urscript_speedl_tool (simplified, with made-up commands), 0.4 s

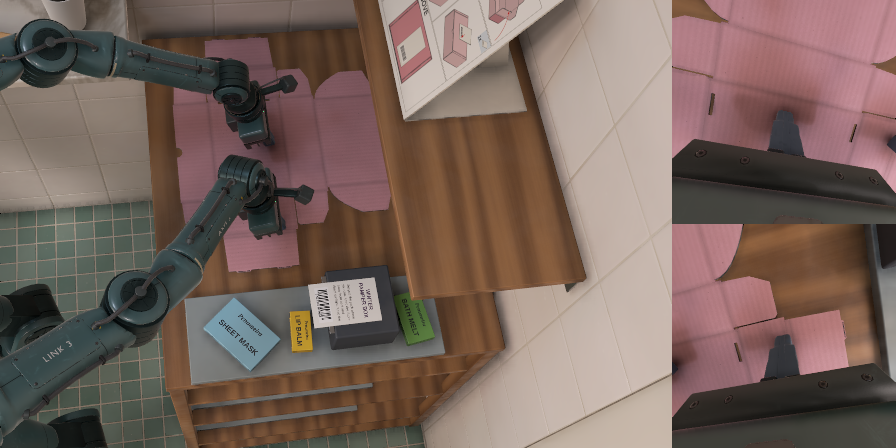R 47 1379 614, 32 95 4, 14 -1 -99, 0. L 22 1378 789, 33 94 4, 15 -1 -99, 0. Base. Camera 2156, 10 91 41, 99 -11 0

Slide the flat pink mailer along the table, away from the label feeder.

right: speedl(in_tool([-0.104, -0.002, -0.036, 0.00, 0.01, 0.00]), a=5)
right: rq_move(255)
left: speedl(in_tool([-0.123, -0.001, -0.041, 0.00, 0.00, 0.00]), a=5)
left: rq_move(255)
set_base([0.001, 0.000, -0.001])
